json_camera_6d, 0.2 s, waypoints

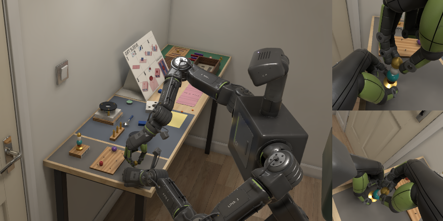R -123 210 1671, -6 88 47, -95 9 -29, 10, tips 15 34 124, 23 60 125, 6 59 125, -10 43 56, -22 42 50. L -132 270 1702, 0 26 96, 99 14 -3, 14, tips 17 -27 124, 15 -66 125, 6 -45 63, -10 -43 56, -22 -42 51. Base. Camera 1094, 8 -87 -49
{"right": {"position": [-0.123, 0.210, 1.671], "rotation": [0.299, 0.469, -0.831, -0.952, 0.090, -0.292], "gripper": 0.010, "thumb": [0.015, 0.034, 0.124], "index": [0.023, 0.060, 0.125], "middle": [0.006, 0.059, 0.125], "ring": [-0.010, 0.043, 0.056], "little": [-0.022, 0.042, 0.050]}, "left": {"position": [-0.132, 0.270, 1.702], "rotation": [0.147, -0.954, 0.261, 0.989, 0.143, -0.035], "gripper": 0.014, "thumb": [0.017, -0.027, 0.124], "index": [0.015, -0.066, 0.125], "middle": [0.006, -0.045, 0.063], "ring": [-0.010, -0.043, 0.056], "little": [-0.022, -0.042, 0.051]}, "base": [0.000, 0.000, 0.000]}

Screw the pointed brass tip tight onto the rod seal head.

{"right": {"position": [-0.123, 0.212, 1.670], "rotation": [-0.520, 0.372, -0.768, -0.851, -0.298, 0.432], "gripper": 0.000, "thumb": [0.017, 0.044, 0.121], "index": [0.023, 0.056, 0.124], "middle": [0.006, 0.055, 0.124], "ring": [-0.010, 0.043, 0.056], "little": [-0.022, 0.042, 0.050]}, "left": {"position": [-0.133, 0.272, 1.703], "rotation": [0.145, -0.954, 0.263, 0.989, 0.141, -0.035], "gripper": 0.000, "thumb": [0.017, -0.038, 0.122], "index": [0.017, -0.056, 0.122], "middle": [0.006, -0.044, 0.062], "ring": [-0.010, -0.043, 0.055], "little": [-0.021, -0.040, 0.053]}, "base": [0.000, 0.000, 0.000]}
